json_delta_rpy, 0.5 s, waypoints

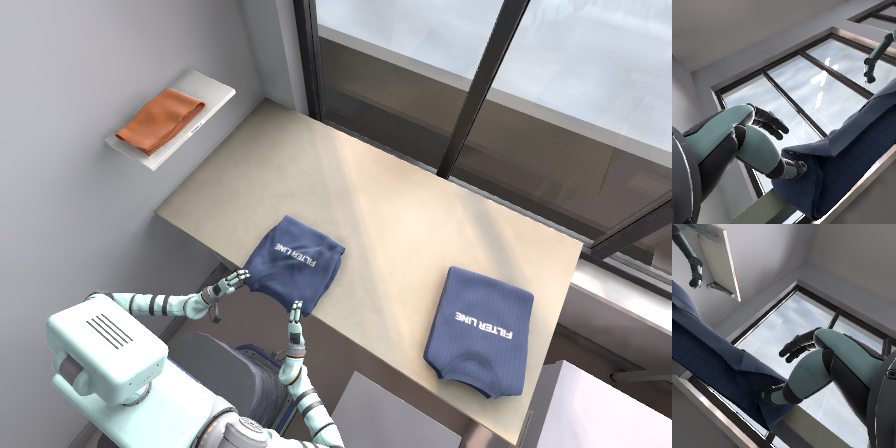R 414 -109 17, 85 39 -34, 31 14 94, 49, tips 13 9 104, 18 70 105, 4 70 105. L 403 107 25, 83 -45 -34, -30 16 -94, 45, tips 12 -10 105, 18 -68 105, 3 -68 105. Base. Camera 276 -386 1151, 37 26 -89, 52 -85 -3

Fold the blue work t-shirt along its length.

{"right": {"position": {"x": 1.4, "y": 0.7, "z": 13.0}, "rotation": {"roll": 0.0, "pitch": 0.1, "yaw": 0.0}, "grip": 0.60, "thumb": {"thumb_x": 0.0, "thumb_y": 1.0, "thumb_z": 0.0}, "index": {"index_x": 0.0, "index_y": -1.0, "index_z": 0.0}, "middle": {"middle_x": 0.0, "middle_y": -1.0, "middle_z": 0.0}}, "left": {"position": {"x": 6.4, "y": -0.6, "z": 6.7}, "thumb": {"thumb_x": 0.0, "thumb_y": -1.0, "thumb_z": 0.0}, "index": {"index_x": 0.0, "index_y": 1.0, "index_z": 0.0}, "middle": {"middle_x": 0.0, "middle_y": 1.0, "middle_z": 0.0}}, "base": {"forward": -0.2, "left": 0.0, "turn_left": 0.0}}
